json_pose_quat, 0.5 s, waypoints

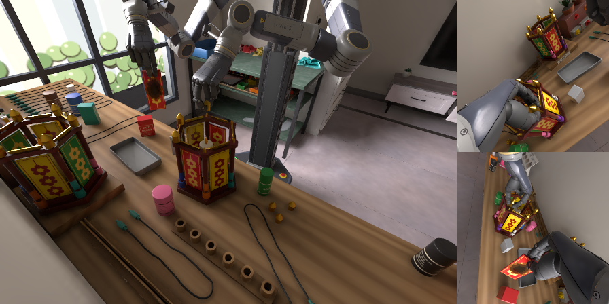R 529 -246 1052, 0 0 -100, 70 71 0, 0, tips 15 39 123, 23 50 125, 6 51 125, -10 43 56, -22 42 51. L 554 -21 1013, 0 0 -100, -97 25 0, 9, tips 15 -34 124, 24 -55 126, 6 -60 125, -10 -42 56, -22 -41 51. Base. Camera 1035 294 1307, -69 -34 -64, -47 88 4
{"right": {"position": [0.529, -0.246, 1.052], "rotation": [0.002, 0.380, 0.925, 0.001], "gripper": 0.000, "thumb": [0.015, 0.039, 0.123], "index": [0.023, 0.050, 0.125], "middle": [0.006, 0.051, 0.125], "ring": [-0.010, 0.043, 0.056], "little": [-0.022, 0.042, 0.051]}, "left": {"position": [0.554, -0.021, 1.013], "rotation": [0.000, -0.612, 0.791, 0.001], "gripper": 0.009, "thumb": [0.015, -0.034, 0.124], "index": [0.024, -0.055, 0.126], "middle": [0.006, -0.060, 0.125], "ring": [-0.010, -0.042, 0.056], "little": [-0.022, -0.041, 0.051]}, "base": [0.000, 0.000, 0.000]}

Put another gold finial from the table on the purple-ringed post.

{"right": {"position": [0.528, -0.246, 1.052], "thumb": [0.023, 0.088, 0.087], "index": [0.014, 0.017, 0.102], "middle": [0.003, 0.023, 0.103], "ring": [-0.010, 0.043, 0.055], "little": [-0.021, 0.041, 0.052]}, "left": {"position": [0.554, -0.020, 1.012], "rotation": [0.000, -0.611, 0.792, 0.001], "gripper": 0.000, "thumb": [0.016, -0.048, 0.120], "index": [0.022, -0.049, 0.123], "middle": [0.006, -0.051, 0.122], "ring": [-0.011, -0.042, 0.056], "little": [-0.021, -0.041, 0.051]}}
